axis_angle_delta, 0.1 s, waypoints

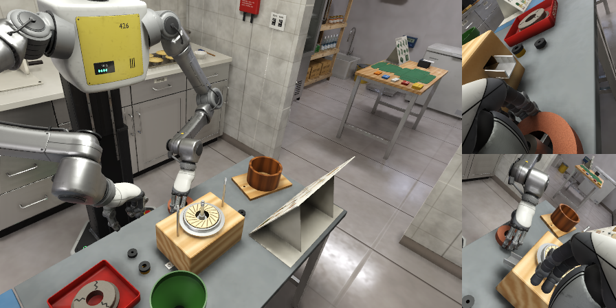R 560 -242 265, 0 0 -100, -17 98 0, 46, tips 13 20 134, 26 82 136, 7 82 136, -11 44 71. L 407 53 20, -1 -1 -100, -58 82 0, 98, tips 9 8 134, 25 -104 136, 7 -109 135, -11 -105 131. Base. Camera 1096 -489 865, -53 64 -56, 72 68 10

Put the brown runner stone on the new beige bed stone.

right position: 0.1 0.0 0.0; gripper: 4.6; thumb: 0.0 0.0 0.0; index: 0.0 -0.1 0.0; middle: 0.0 0.0 0.0; ring: 0.0 0.0 0.0
left position: 0.1 -0.1 1.2; rotation: -0.68 -0.09 -0.73 0.1; gripper: 8.3; thumb: 0.1 -5.2 0.0; index: -0.2 2.9 0.0; middle: 0.0 1.7 0.0; ring: 0.0 0.9 0.1
base: 0.0 0.0 0.0
